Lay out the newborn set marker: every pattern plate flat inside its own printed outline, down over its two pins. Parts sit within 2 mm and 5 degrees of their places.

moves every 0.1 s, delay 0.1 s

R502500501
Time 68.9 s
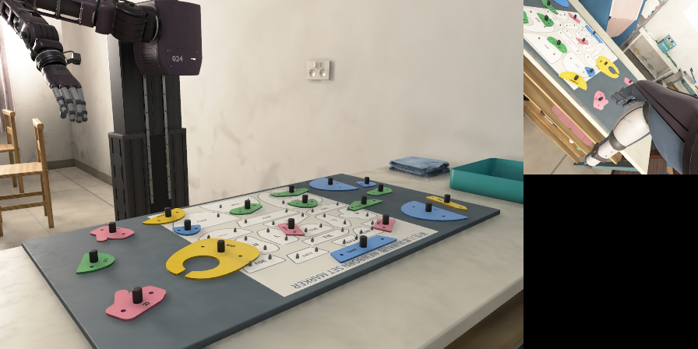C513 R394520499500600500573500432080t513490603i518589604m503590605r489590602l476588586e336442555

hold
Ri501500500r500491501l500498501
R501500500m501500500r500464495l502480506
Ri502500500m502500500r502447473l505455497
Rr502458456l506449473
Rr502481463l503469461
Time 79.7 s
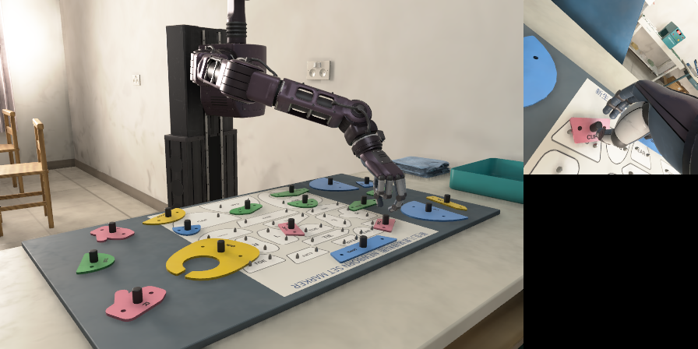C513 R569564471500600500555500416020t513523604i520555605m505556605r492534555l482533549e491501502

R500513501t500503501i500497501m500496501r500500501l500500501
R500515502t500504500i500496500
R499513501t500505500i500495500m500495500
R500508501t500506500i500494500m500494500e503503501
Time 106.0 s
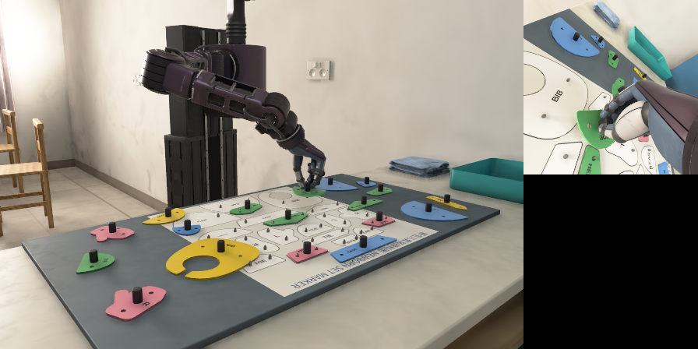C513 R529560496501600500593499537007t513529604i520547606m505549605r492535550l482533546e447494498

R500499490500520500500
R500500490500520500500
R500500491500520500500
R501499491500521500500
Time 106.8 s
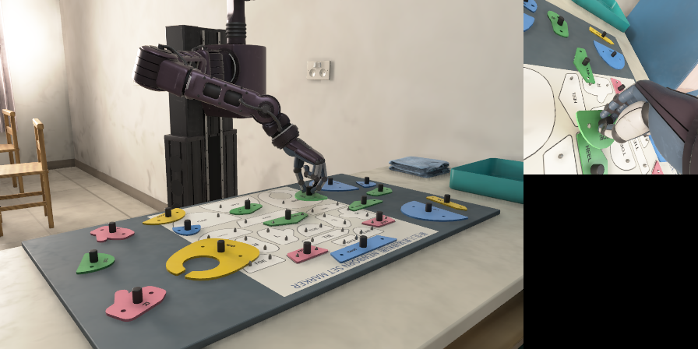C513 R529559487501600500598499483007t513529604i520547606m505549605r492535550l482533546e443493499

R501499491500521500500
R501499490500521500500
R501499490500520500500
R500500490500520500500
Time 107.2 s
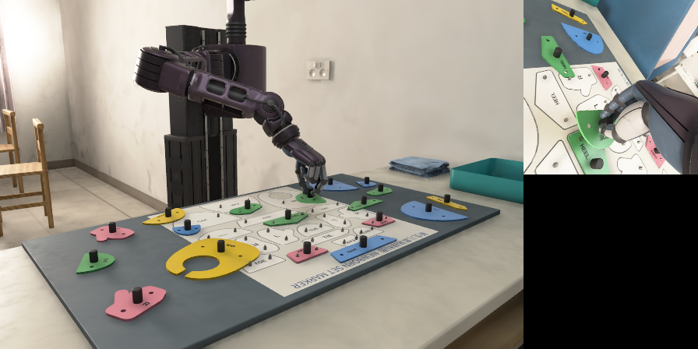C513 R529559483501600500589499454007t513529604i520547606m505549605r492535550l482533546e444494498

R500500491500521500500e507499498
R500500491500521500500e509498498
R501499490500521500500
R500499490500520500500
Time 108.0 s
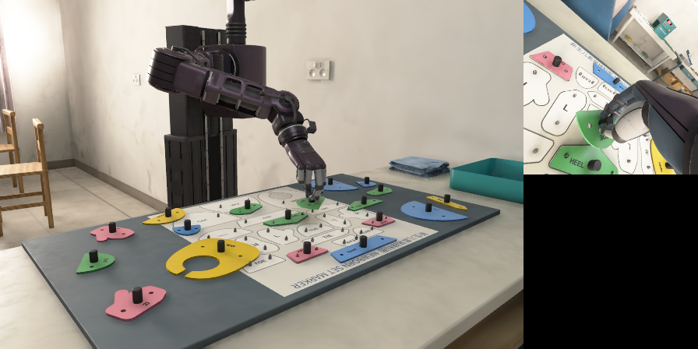C513 R529560473501600500544500410007t513529604i520547606m505549605r492535550l482533546e453495497

R501499490499520500500
R500501491499520500500
R500503491500521500500
R500506491500520500500e520500499
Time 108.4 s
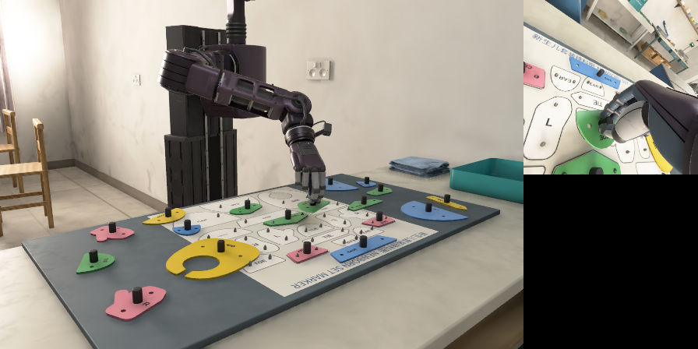C513 R529560469500600500520500402007t513529604i520547606m505549605r492535550l482533546e458496496

R500510491500519500500e520500500
R500515493500515500500e520499500
R500518496500510500500
R500512498499505500500
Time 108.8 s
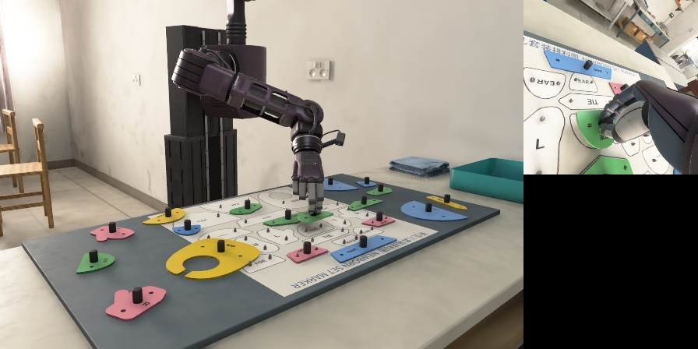C513 R529566466501600500495500400007t513529604i520547606m505549605r492535550l482533546e466495496

hold
hold
hold
hold
R500500501502497500500
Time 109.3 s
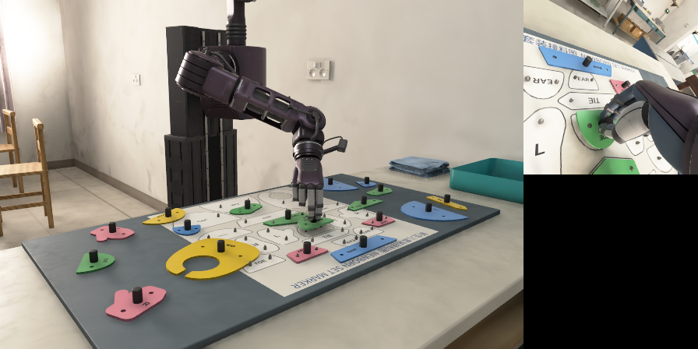C513 R529568465501600500492500400007t513529604i520547606m505549605r492535550l482533546e468497496

R500501500503495500500
R500503500503496500500
R500505501
R500507501
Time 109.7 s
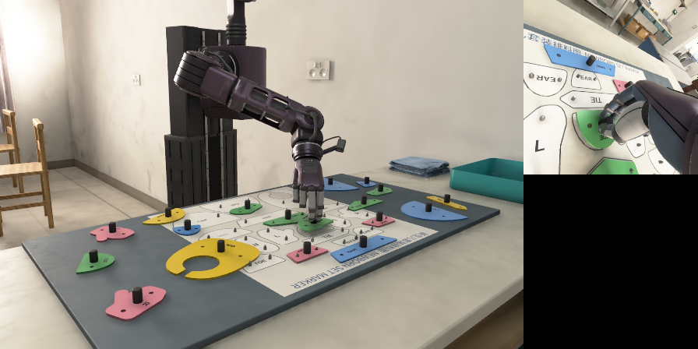C513 R529569465501600503497503400007t513529604i520547606m505549605r492535550l482533546e467497496

R500506501
R500503501
R500501501
hold
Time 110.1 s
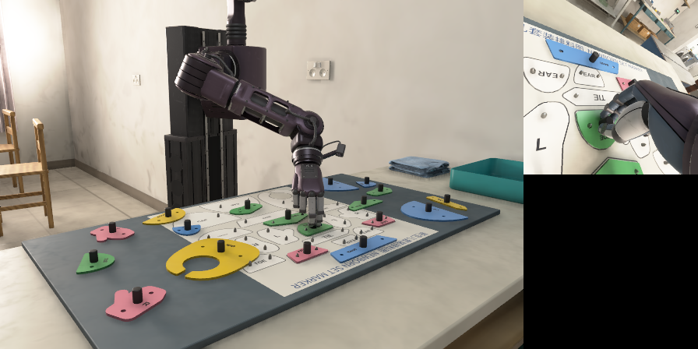C513 R529571465501600504497504400007t513529604i520547606m505549605r492535550l482533546e468498496

hold
R500499501t500503499i500498499m500499500
Rt500501500i500500501m500500501
Rt500498500i500502500m500502500
Rt500496500i500504500m500504500
R500499501t500493500i501513500m500508500r500500501l500500501
R500497501t500495500i499509499m500507500r500500502
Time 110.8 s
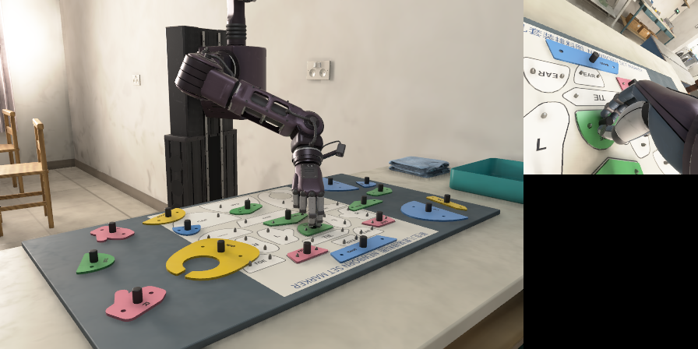C513 R529571465501600504497504400016t513524605i521553606m505554605r492535550l482533546e468498496

R500488501i499505499m500503500l500500502
R501479501i499500499r500500502
R510476498499501500500i500499500
R521480495499502501500r500500502l500500501
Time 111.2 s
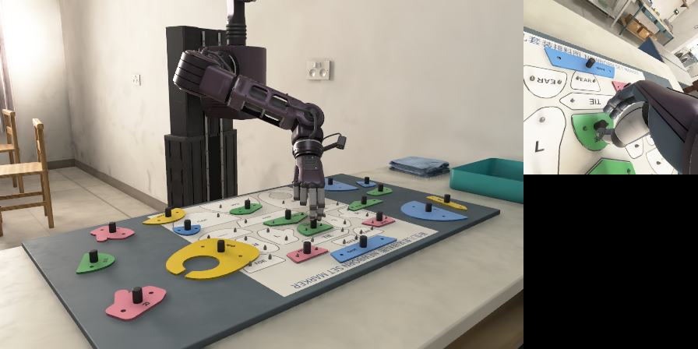C513 R530565465501600503497503400023t513522605i520557605m505557605r492535552l482533548e467496496

R536485490499503501500
R544490488498503501500r500499502l501499502e547497508
R543494488498503500500
R537497490498503500500
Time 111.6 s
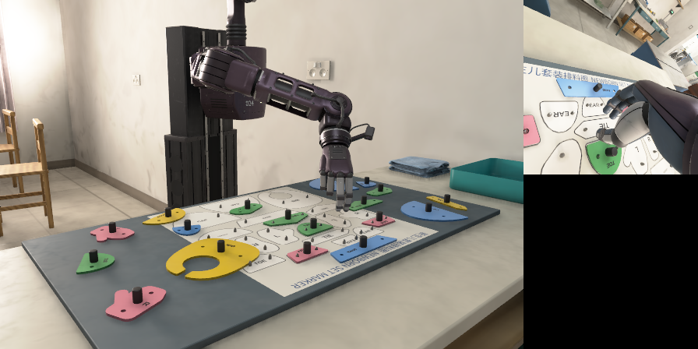C513 R545560460500600502493502400023t513521605i520557605m505557605r492534555l482533550e480495498

R525503493499503500500
R515506496
R506504499
R501501500
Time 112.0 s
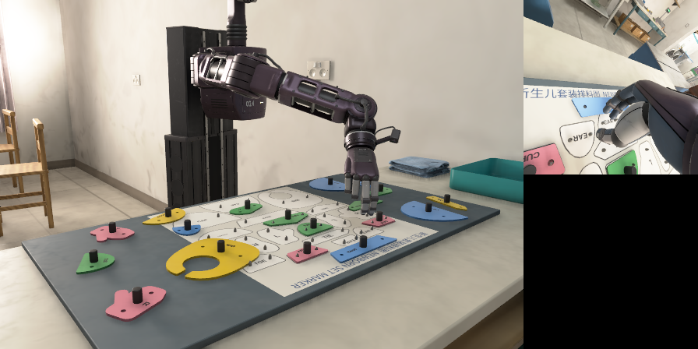C513 R555561457499600501490501401023t513521605i520557605m505557605r492534555l482532550e495498503

R500499501499500500500
hold
B500500501
B500500508
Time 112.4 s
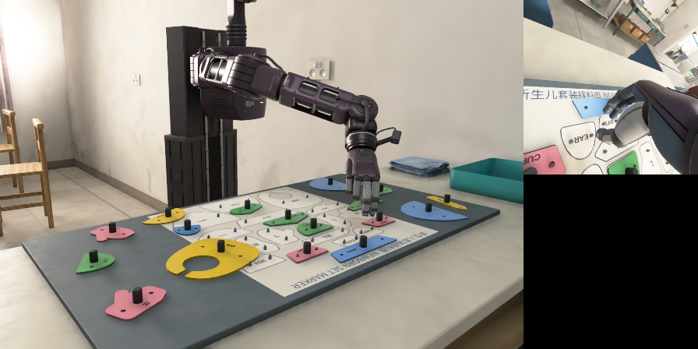C513 R555561457499600500490500401023t513521605i520557605m505557605r492534555l482532550e495498503

B500500522
B501500538
B501501552
B501501562
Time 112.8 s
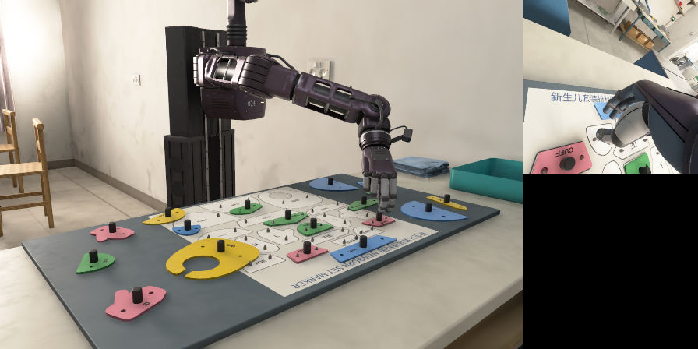C513 R567561464499600500498500400023t513521605i520557605m505557605r492534555l482532550e502498505

B501501569
B501500572
B501500571
B501500566
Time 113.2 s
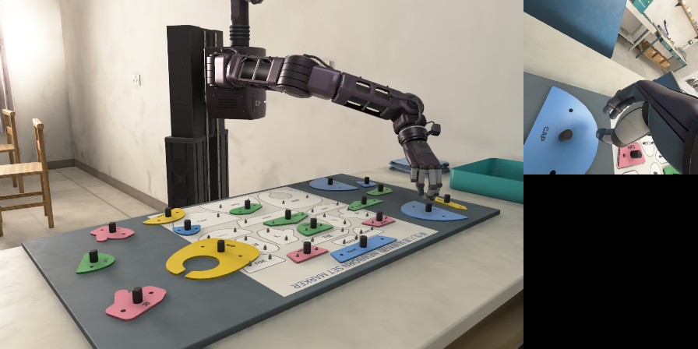C513 R600562489499600500521500402023t513521605i520557605m505557605r492534555l482532550e530498516

B501501558
B501501546
B501500532
B500500516
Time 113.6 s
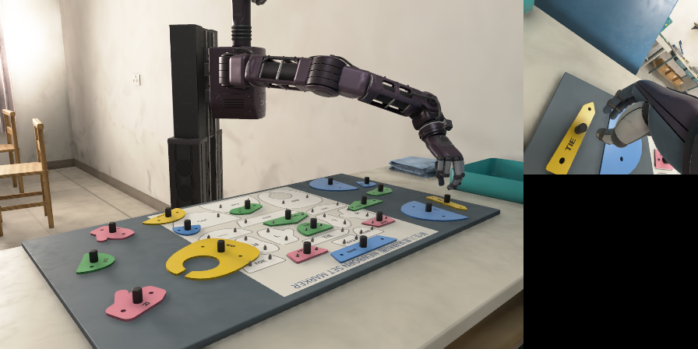C513 R617561508499600500533500406023t513521605i520557605m505557605r492534555l482532550e542498523

hold
hold
hold
hold
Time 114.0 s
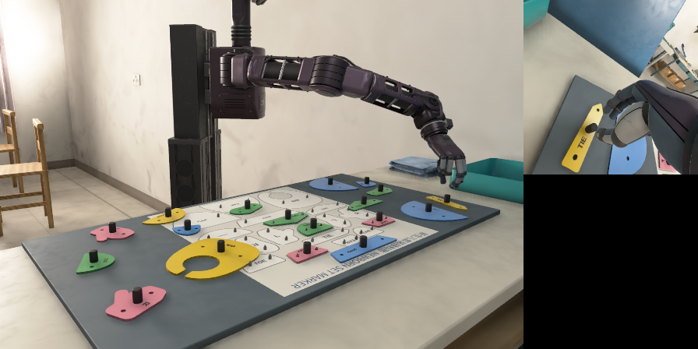C513 R618561510499600500535500406023t513521605i520557605m505557605r492534555l482532550e544498525

R500503502500506500500
R500506503500511500500
R501508504500514499500
R501508503499513499500
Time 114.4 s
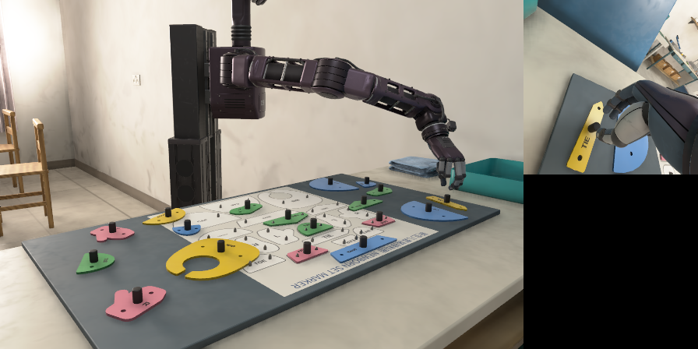C513 R618563510499600500525500403023t513521605i520557605m505557605r492534555l482532550e546499528

R500510502499508500500e508505514
R499512501500503500500t500505500i500495500m500495500e506504509
R499511501
R499511501t500505500i500495500m500495500
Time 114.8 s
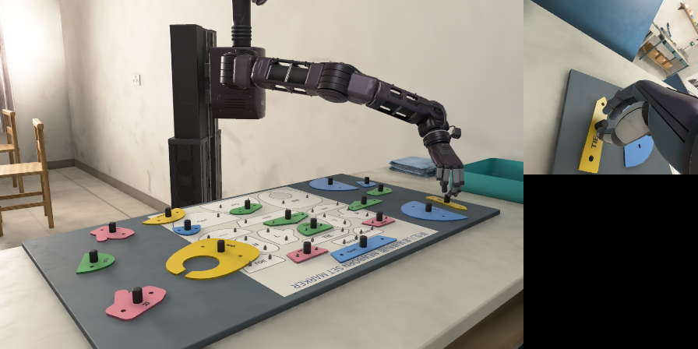C513 R619568511500600500515500401018t513524605i520554605m505554605r492534555l482532550e550502533

R499507501t500505500i500495500m500495500
R500504501t500505500i500495500m500495500
Rt500503500i500495500m500497500
R499500501t500499500i500494500m500500499
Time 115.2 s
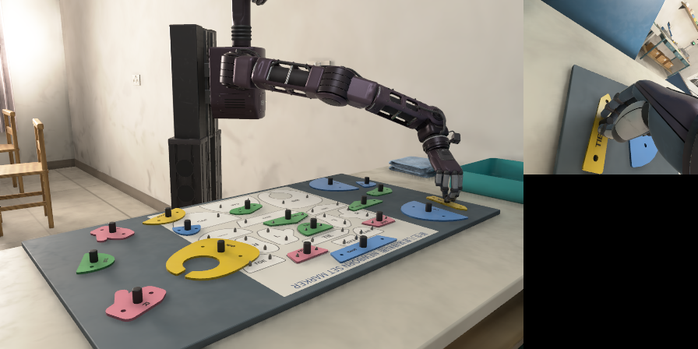C513 R619571511500600500516500401008t513528605i520548606m505550606r492534555l482532550e550504534

Ri500494499
Rt500507498i499499499m500497499
Ri499499499m500496499r500500498l500501498
Rl500500498
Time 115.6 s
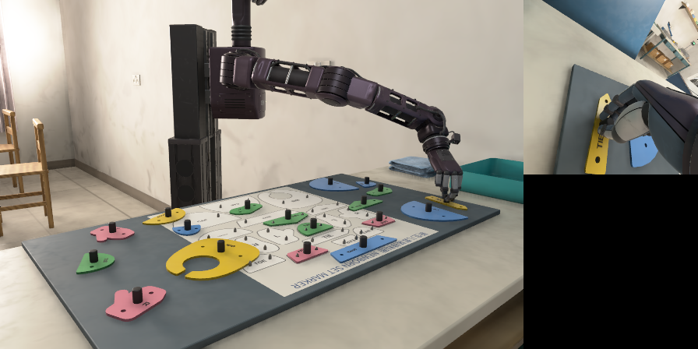C513 R619571511500600500516500401007t513528605i520546605m505549605r492534555l482533550e550504534

Rr500500497l500500498
Rl500500498
hold
R499494501
R499488501i499498499r499501499l500501499
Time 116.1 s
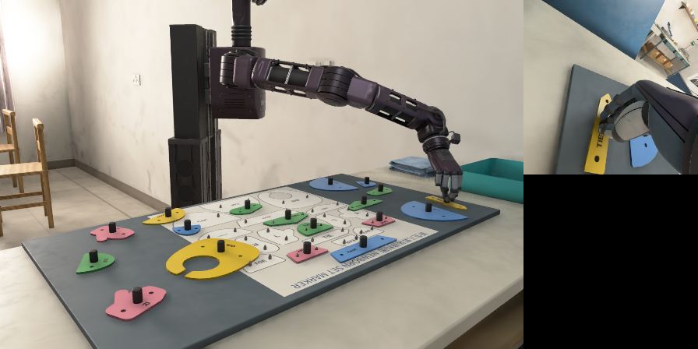C513 R619570511500600500516500401007t513528605i520546605m505549605r492534552l482533547e550504534

R498480501500497500500
R498476502500493500500e493480487
R496477501500488500500
R495484501500483500500
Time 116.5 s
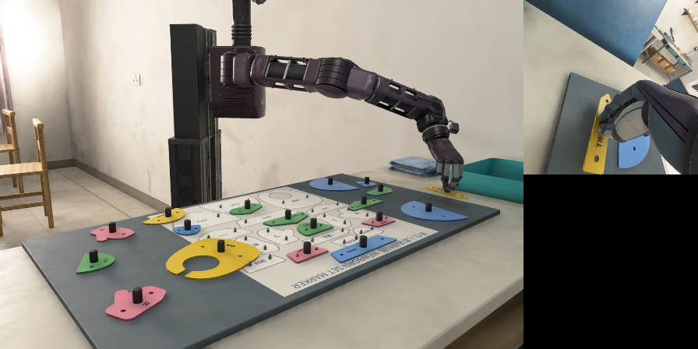C513 R618562511500600500525500403007t513528605i519546605m505549605r491535551l482534546e547497529

R494491501500481500500
R494495501500481500500
R494497501500481500500
R494498501500481500500
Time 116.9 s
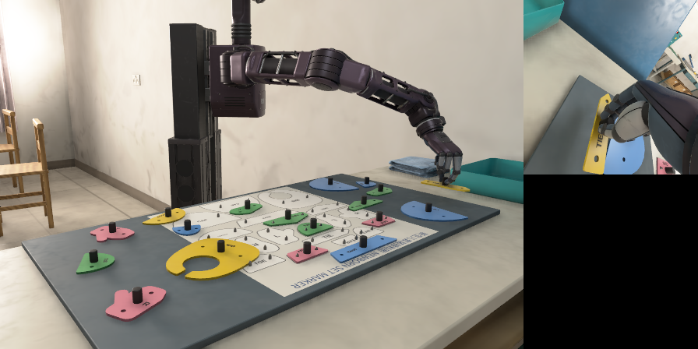C513 R616560511500600500547500412007t513528605i519546605m505549605r491535551l482534546e542494522

R494499501500480500500
R495499501500481500500
R495499501500481500500e487497488
R494499502500481500500e486496488
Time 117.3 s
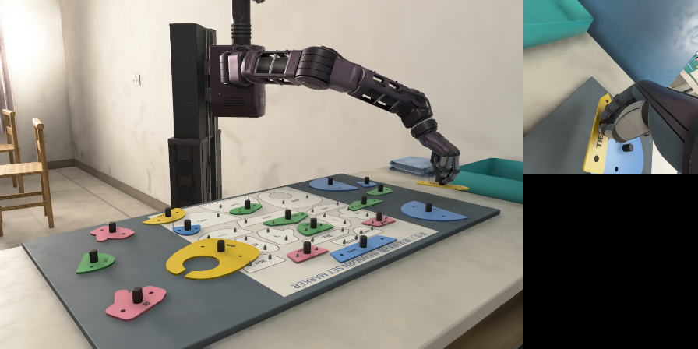C513 R614560511500600500573500431007t513528605i519546605m505549605r491535551l482534546e534493514

R494499502500481500500e487498489
R494499501501481500500
R494499500501481500500
R495499501500481500500
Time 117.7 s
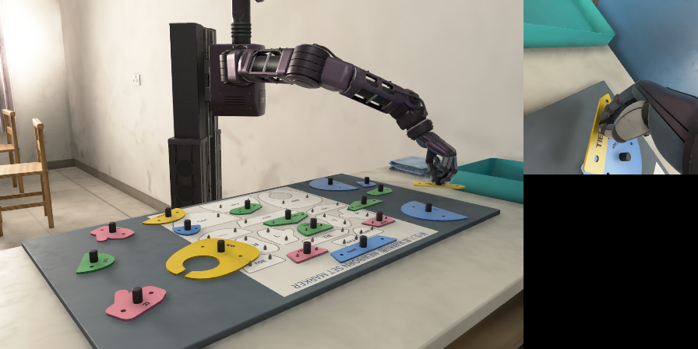C513 R612560511500600500587500451007t513528605i519546605m505549605r491535551l482534546e529492511

R495499502500480500500
R494499502500481500500t499505499i500498499m500495498
R494499501500481500500
R494499501500481500500
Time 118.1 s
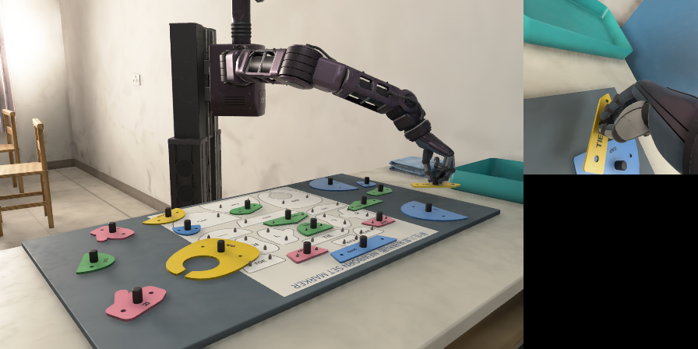C513 R610560511500600500597500477007t512528605i520545605m505549605r491535551l482534546e525493508

R495499501500480500500
R494499501500480500500
R494500501500480500500
R495499501500481500500
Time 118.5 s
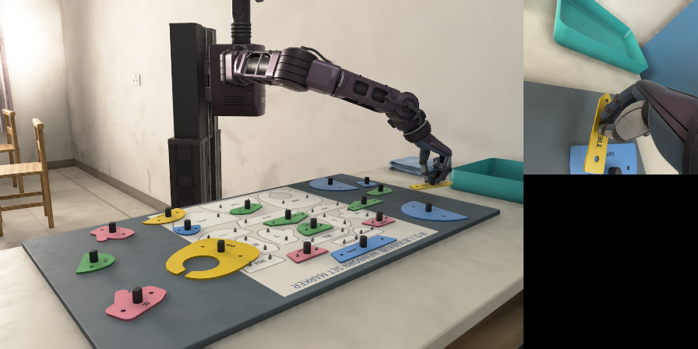C513 R608559511499600500600501505007t512528605i520545605m505549605r491535551l482534546e522494506

R494499501500481500500
R494499502500481500500
R495499502500484500500t500507498i500499500
R497500502500487500500
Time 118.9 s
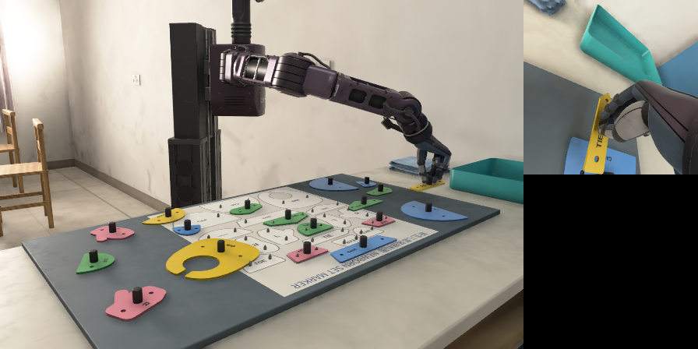C513 R606559512499600500594500534007t512528605i520545605m505549605r491535551l482534546e521498506

R498500501r500500499
hold
hold
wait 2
B496496500
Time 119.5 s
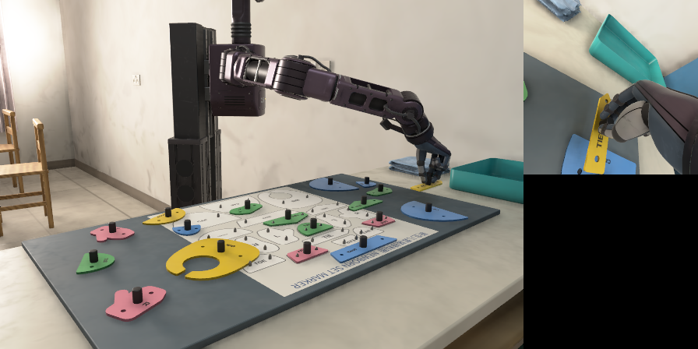C513 R605560511499600500592501539006t512528605i520546605m505549605r491534550l482534546e521499506

B490489500
R497498500500499499500 B482481501
R496498499 B475473501
B469466501
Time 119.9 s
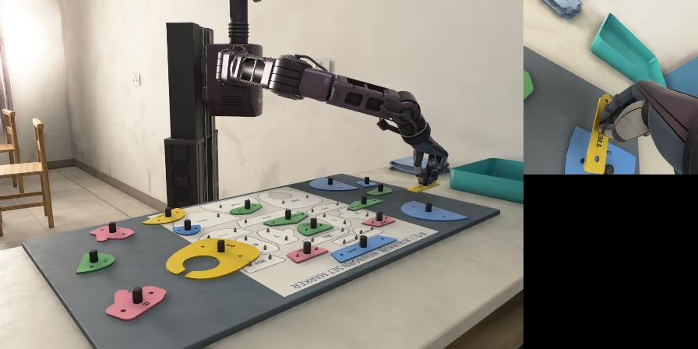C513 R601560508499600500592501540006t512528605i520546605m505549605r491534550l482534546e516499503

B465461500
B460457501
B456453501
B455451501
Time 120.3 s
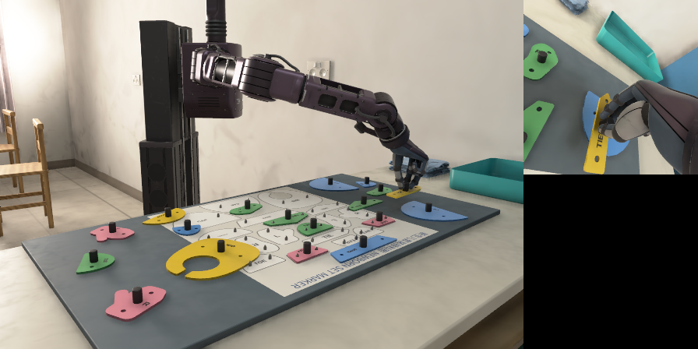C513 R581560493500600500592500540006t512528605i520546605m505549605r491534550l482534546e494499485

B454449501
B454449501
B455452501
B458455501
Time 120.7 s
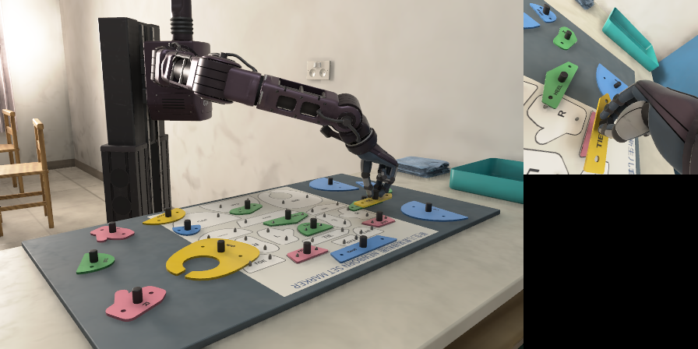C513 R559560475500600500591500541006t512528605i520546605m505549605r491534550l482534546e472499467

B462459501
B467464501
B474471501
B480478501
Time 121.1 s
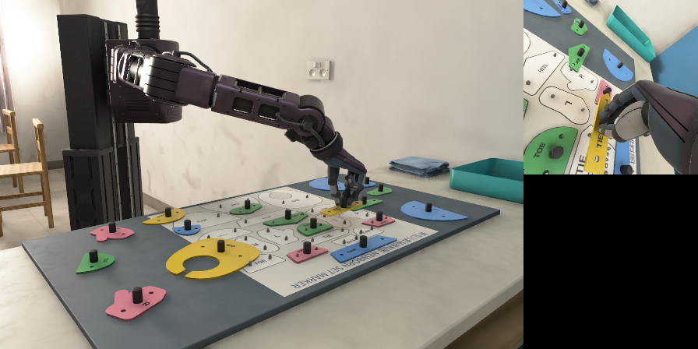C513 R542559463500600500591500541006t512528605i520546605m505549605r491534550l482534546e458499457

B486485500
B494493500
hold
Rt501506498
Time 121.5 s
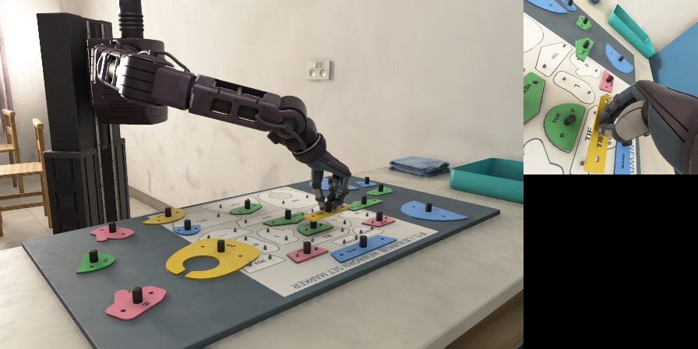C513 R535559457500600500591500541006t512528605i520546605m505549605r491534550l482534546e451499451

hold
hold
hold
hold
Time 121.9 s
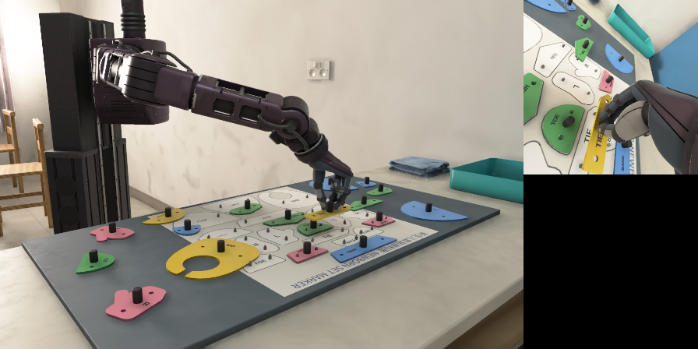C513 R536560457500600500591500541006t513528605i520546605m505549605r491534550l482534546e452499451

hold
R498512499497499497500
R496523496495498494500
R496522497496498495500
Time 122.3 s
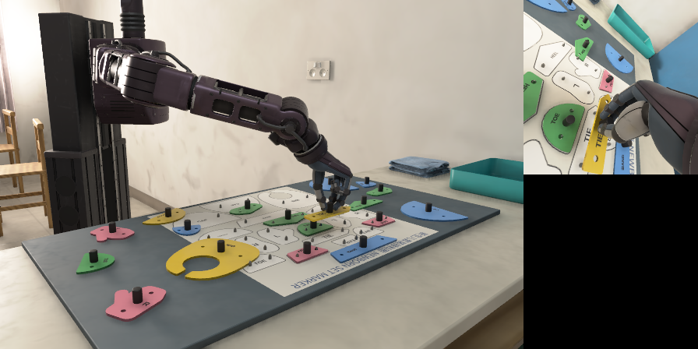C513 R535563457503600498591499542006t513528605i520546605m505549605r491534550l482534546e450502451

R498514499
R499509501
R500507502
R500506502
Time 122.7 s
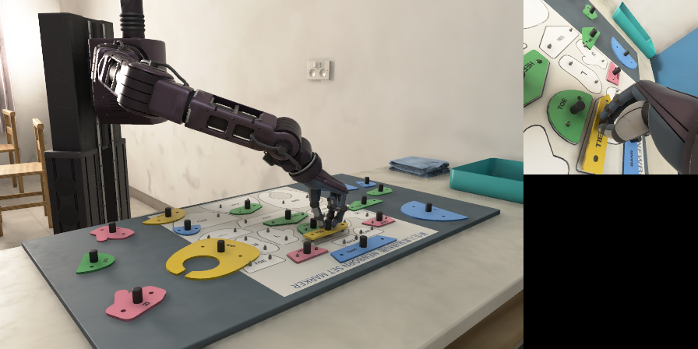C513 R535569456506600495590497543006t513528605i520546605m505549605r491534550l482534546e450504451

R499506501
hold
hold
R499500501
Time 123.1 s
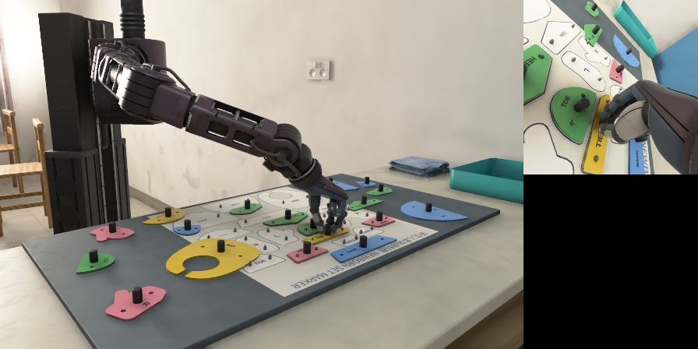C513 R535571456506600495590497543007t513528605i520546605m505550606r491534550l482534546e450505451

hold
Rt499504499m500496498
Rt500501500i500499500m500499500
R499499501t500499500i500501500m500501500
Rt500497500i500503500m500503500
Rt500495500i500506500m500505500
R500499501t500493500i500511500m500507500r500500502l500500501
R500497501t500496500i500509500m500505500r500499503
R500487501t500499500i500505500l500500502
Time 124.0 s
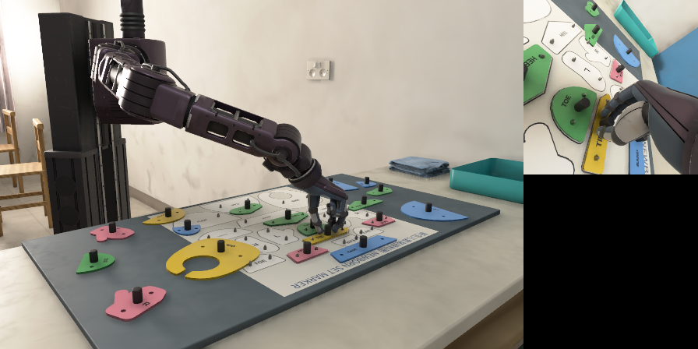C513 R535571456506600495590497543018t513523605i520552605m505555606r491534551l482534546e450505451

R497477501r500499502
R488475497500498500500r500500502
R477479492500497500500m500499500l500500501
R463485486501496501500
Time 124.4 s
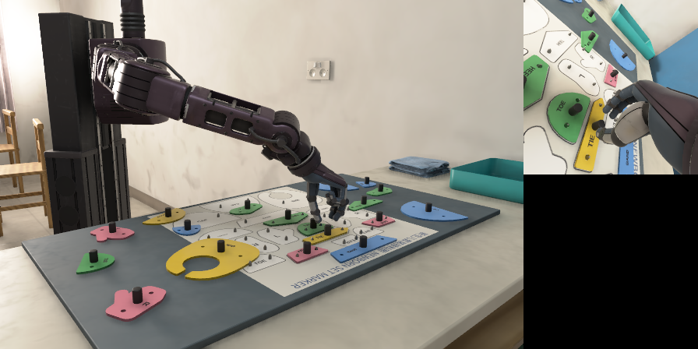C513 R532563454506600495590497544022t513522605i520557605m505557606r491533554l481534548e444501448

R453490482501494502500r500500501e459490485
R448494480501493502500l501500501
R447496480501493502500
R446499480501493503500
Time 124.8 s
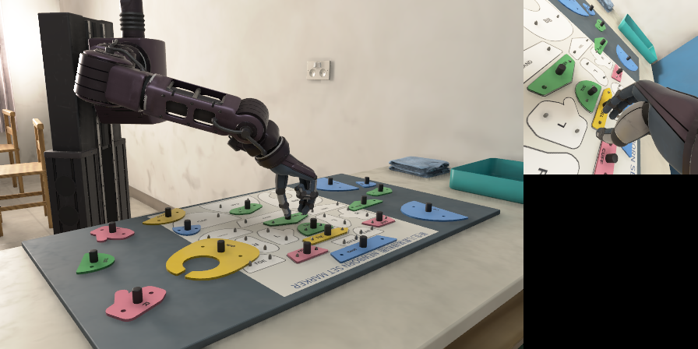C513 R515560448505600496586498551022t513522605i520557605m505556606r491533555l482534549e431498443

R447500480502493503500l500499501
R450503481502493502500
R456506482501494502500
R467509487501496502500
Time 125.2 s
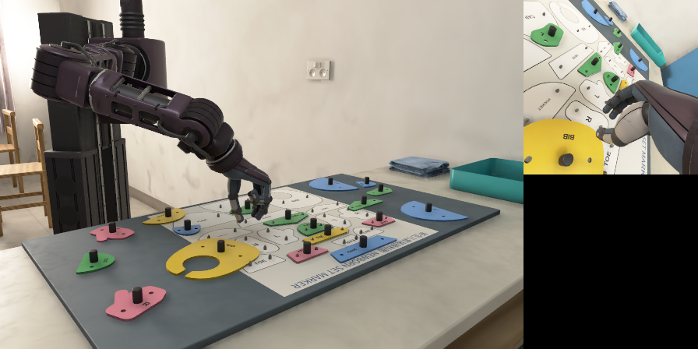C513 R491560438502600499580499560022t513522605i520557605m505556606r491533555l482533550e412495441

R479509492501497501500
R490506497
hold
R500500501
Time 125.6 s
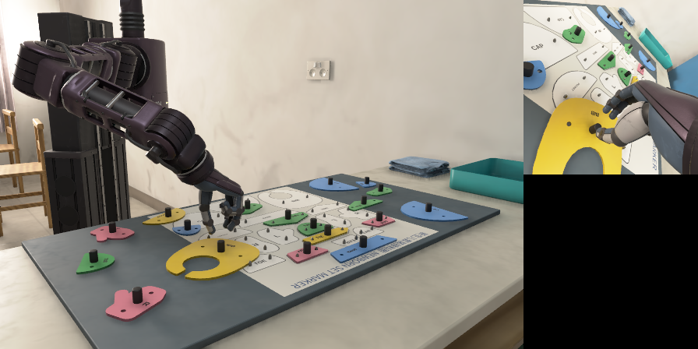C513 R483563435501600500578499563022t513522605i520557605m505556606r491533555l482533550e409495441

hold
R500501501
R501509500500500501500
R501516500t500506500i500495500m500494500
R501517500
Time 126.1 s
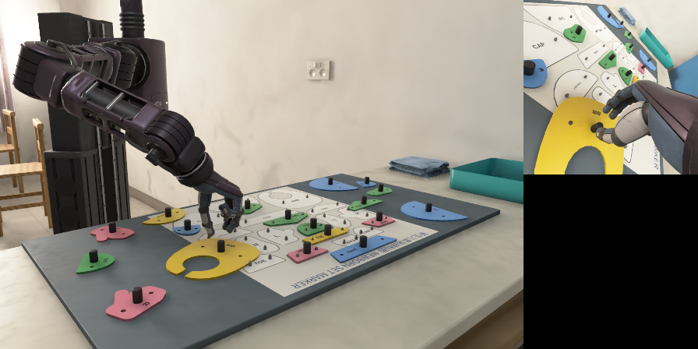C513 R483566435500600500578500563022t513522605i520557605m505556606r491533555l482533550e411496441

R500514501t500506500i500495500m500494500
R499509501t500505500i500495500m500494500
R500504501t500505500i500495500m500498500
Rt499500499i500494500m500500499
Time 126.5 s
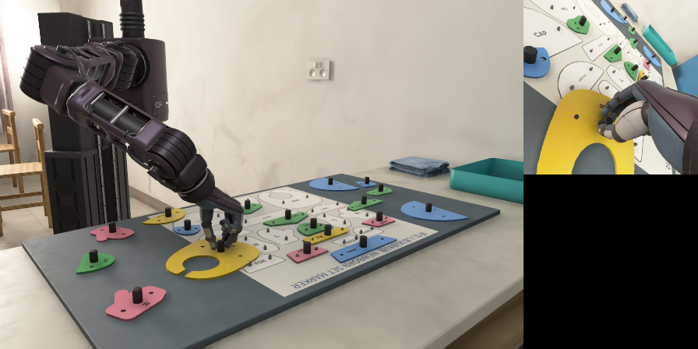C513 R483571434500600500578500563010t513528605i520551605m505550606r491533555l482533550e413497441

Ri499494500
Rt500506498i499498499m500496498
Rt501509498m500495499r500501498l501500498
R500500501r500500498
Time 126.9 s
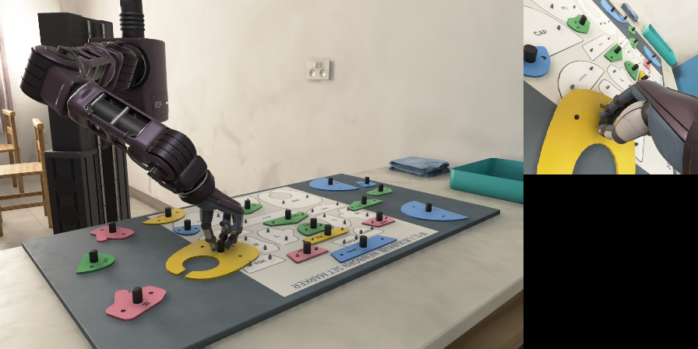C513 R483571434500600500578500563007t513528605i520547606m505549605r491533555l482533550e413497441

Rr500500497
Ri499498499r500500498l500500498
hold
R500499501
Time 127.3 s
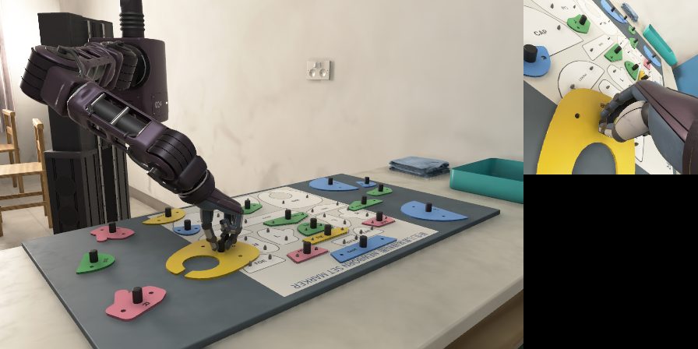C513 R483571434500600500578500563007t513529605i520548605m506550606r492534553l482533548e413497441

R500496501
R500491501r500501499l500501499
R500485501
R501481501499501500500
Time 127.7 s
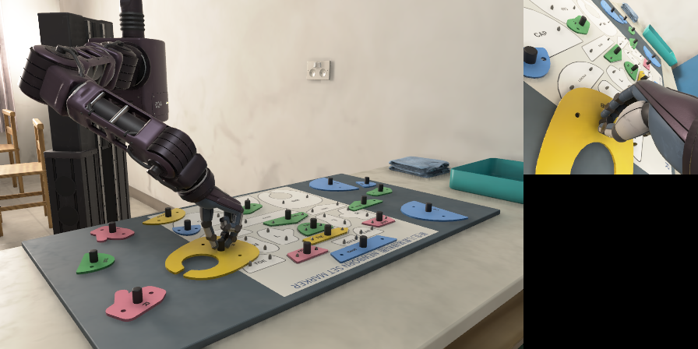C513 R483569434500600500578500563007t513529605i520548605m506550606r492534552l482533546e412496441

R504478503499503500500
R509475506500505500500
R520478512500510500500t499507498i500497499r500500499
R530483517500516500500m499495498
